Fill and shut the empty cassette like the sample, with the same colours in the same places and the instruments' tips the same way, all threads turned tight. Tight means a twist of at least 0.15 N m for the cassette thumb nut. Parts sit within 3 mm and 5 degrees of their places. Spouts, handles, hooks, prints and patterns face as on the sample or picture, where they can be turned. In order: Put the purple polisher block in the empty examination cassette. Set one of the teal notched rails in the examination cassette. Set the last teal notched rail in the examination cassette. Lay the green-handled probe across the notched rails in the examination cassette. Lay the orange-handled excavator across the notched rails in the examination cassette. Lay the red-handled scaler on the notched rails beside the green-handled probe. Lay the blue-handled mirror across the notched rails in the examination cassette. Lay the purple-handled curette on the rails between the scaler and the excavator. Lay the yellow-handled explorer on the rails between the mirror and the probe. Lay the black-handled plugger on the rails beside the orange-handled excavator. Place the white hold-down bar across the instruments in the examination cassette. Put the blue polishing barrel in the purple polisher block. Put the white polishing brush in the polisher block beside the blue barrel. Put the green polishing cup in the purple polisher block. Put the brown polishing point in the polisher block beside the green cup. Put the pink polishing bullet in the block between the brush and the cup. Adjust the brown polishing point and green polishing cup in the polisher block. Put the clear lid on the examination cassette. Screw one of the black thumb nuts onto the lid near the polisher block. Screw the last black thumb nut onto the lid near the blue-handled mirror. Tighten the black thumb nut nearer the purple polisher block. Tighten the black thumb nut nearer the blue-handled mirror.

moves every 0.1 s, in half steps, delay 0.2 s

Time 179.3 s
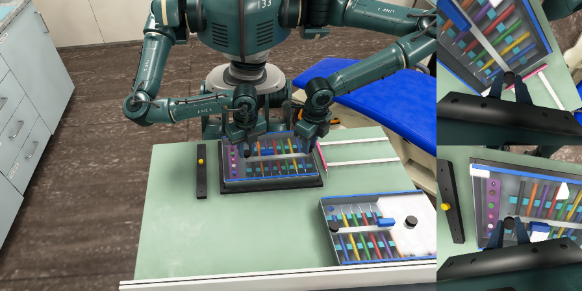C546 R506684417500600501596499527024e433642427 L555685419500600500580500559024e622598429

R500504500501612498500e496500502 L501502498500604500500
R500504500500612500500e499506504 L501502498500604500500
R500504500500610500500 L501502498500602500500
R500504500501602498500 L501502498500602500500
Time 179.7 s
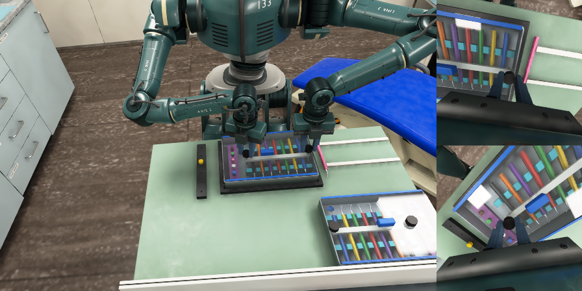C546 R506684417501600501585500447024e433642428 L555685419500600500599500486024e622598429

R500504500501588498500e505526516 L501502498500602500500
R500504500500554500500 L501502498500596500500
R500504500500520500500 L501502498500582500500
L501502498500550500500
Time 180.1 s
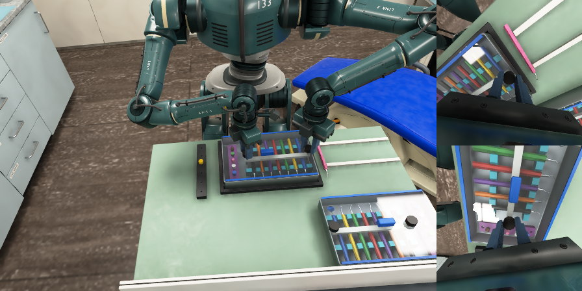C546 R506684417501600501532500405024e434647430 L555685419500600500562500422024e621596428

hold
hold
hold
R500500500 L500500500500500500500
